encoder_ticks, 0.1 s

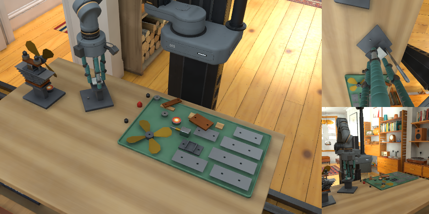R joints 94 -85 35 99 -14 55 18, 426 -216 108, -1 1 -100, -67 -74 0, 46. Torso joints 786. Base. Camera 1233 449 899, -67 -32 -67, -45 89 3
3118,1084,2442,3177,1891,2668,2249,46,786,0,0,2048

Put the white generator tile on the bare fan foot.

3124,1075,2447,3184,1892,2649,2279,39,786,0,0,2048
